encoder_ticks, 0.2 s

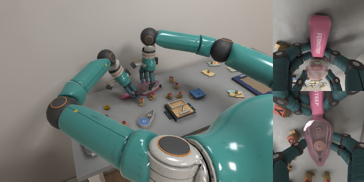R joints 119 29 -62 65 85 -98 65, 588 36 47, 0 5 -100, 100 -5 0, 43, tips 0 -30 145, 12 32 146, -12 29 147. L joints 107 62 -65 85 -73 75 42, 593 108 20, -2 -44 -90, 100 -4 0, 21, tips 0 18 144, 12 -20 144, -12 -20 146. Torso joints 305. Base. Camera -60 360 573, 73 -30 -62, -42 -91 -6
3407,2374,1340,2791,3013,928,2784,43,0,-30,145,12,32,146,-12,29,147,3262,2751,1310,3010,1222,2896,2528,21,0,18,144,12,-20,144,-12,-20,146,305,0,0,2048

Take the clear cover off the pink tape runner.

3417,2372,1345,2778,3017,918,2777,29,0,8,128,12,1,136,-12,-1,136,3249,2743,1300,3008,1208,2882,2525,6,0,-15,125,12,8,133,-12,9,133,304,0,0,2048
